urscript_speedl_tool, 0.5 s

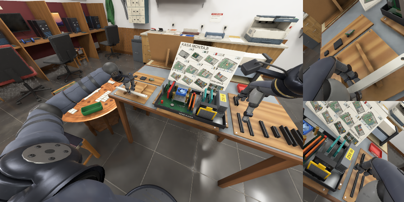R 333 266 255, 0 100 0, 44 0 90, 96, tips 15 -12 123, 21 106 124, 4 106 125, -13 107 122, -28 104 102. L -140 417 549, 1 100 -1, -40 0 -92, 12, tips 15 -33 124, 25 -60 125, 6 -60 125, -10 -43 56, -22 -42 51. Base. Camera 1262, 0 68 73, 100 0 0

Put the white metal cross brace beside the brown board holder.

speedl(in_tool([0.000, 0.000, 0.000, 0.00, 0.00, 0.00]), a=5) # right
rq_move(0) # right
set_thumb([0.000, 0.000, 0.000]) # right
set_index([0.000, 0.000, 0.000]) # right
set_middle([0.000, 0.000, 0.000]) # right
set_ring([0.000, 0.000, 0.000]) # right
set_little([0.000, 0.000, 0.000]) # right
speedl(in_tool([-0.007, 0.001, 0.027, 0.01, -0.02, 0.00]), a=5) # left
rq_move(254) # left
set_thumb([0.000, 0.000, 0.000]) # left
set_index([0.000, 0.000, 0.000]) # left
set_middle([0.000, 0.000, 0.000]) # left
set_ring([0.000, 0.000, 0.000]) # left
set_little([0.000, 0.000, 0.000]) # left
set_base([0.000, 0.000, 0.000])
